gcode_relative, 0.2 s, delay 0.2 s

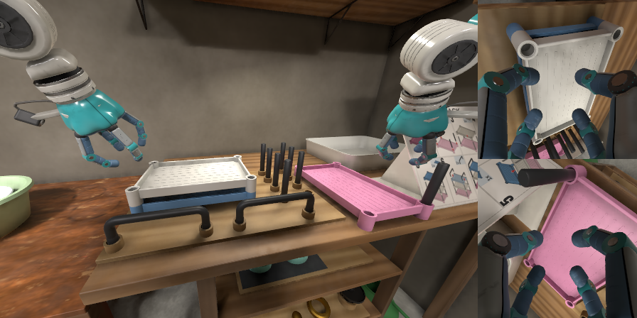R 356 -518 170, 18 -50 -85, 46 81 -37, 42, tips 0 -28 123, 28 0 123, 0 28 123, -28 0 123. L 553 71 181, 43 -26 -87, 76 62 19, 50, tips 0 32 123, 32 0 123, 0 -32 123, -32 0 123. Base. Head -21 20. Camera 164 -34 279, 88 -34 -34, -36 -93 0

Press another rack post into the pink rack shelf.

T1 G91 G1 X22.5 Y38.3 Z0.4 A-1.1 B-0.8 C9.0 S41.9
T2 G91 G1 X0.0 Y0.0 Z0.0 A0.0 B0.0 C0.0 S50.5
